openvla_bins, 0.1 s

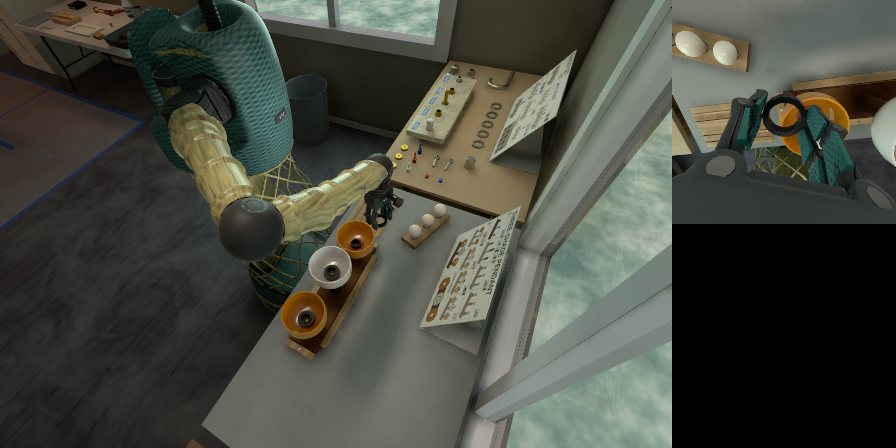R 148 -22 1144, 11 60 79, -80 53 -28, 51. Base. Camera 1144, -10 -60 -80

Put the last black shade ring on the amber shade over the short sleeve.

109 133 132 129 135 136 95 128 128 128
